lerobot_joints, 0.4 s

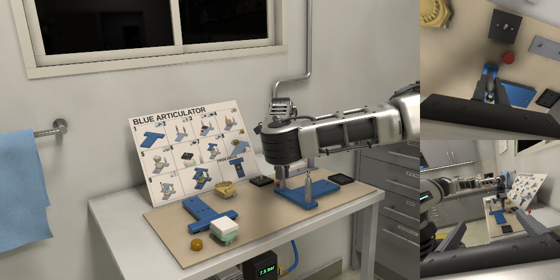R joints 22 26 8 124 -69 89 -37, 342 -116 270, 0 99 -15, 100 1 6, 110. L joints 68 64 -68 103 -99 94 47, 431 323 74, 0 0 -100, 17 -99 0, 17. Torso joints 441. Base. Camera -372 860 474, 90 -34 -28, -38 -92 -8
{"right_j1.pos": 21.6, "right_j2.pos": 25.5, "right_j3.pos": 8.0, "right_j4.pos": 124.3, "right_j5.pos": -69.0, "right_j6.pos": 89.1, "right_j7.pos": -37.2, "right_grip.pos": 100, "left_j1.pos": 68.0, "left_j2.pos": 63.9, "left_j3.pos": -68.4, "left_j4.pos": 103.3, "left_j5.pos": -99.0, "left_j6.pos": 93.6, "left_j7.pos": 46.9, "left_grip.pos": 15, "t1.pos": 441.3, "forward.pos": 0.0, "left.pos": 0.0, "turn_left.pos": 0.0}

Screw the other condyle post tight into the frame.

{"right_j1.pos": 21.6, "right_j2.pos": 25.5, "right_j3.pos": 8.0, "right_j4.pos": 124.2, "right_j5.pos": -69.0, "right_j6.pos": 89.1, "right_j7.pos": -37.2, "right_grip.pos": 100, "left_j1.pos": 68.5, "left_j2.pos": 64.0, "left_j3.pos": -69.3, "left_j4.pos": 103.8, "left_j5.pos": -99.2, "left_j6.pos": 93.0, "left_j7.pos": -7.0, "left_grip.pos": 0, "t1.pos": 441.2, "forward.pos": -0.2, "left.pos": 0.0, "turn_left.pos": 0.0}
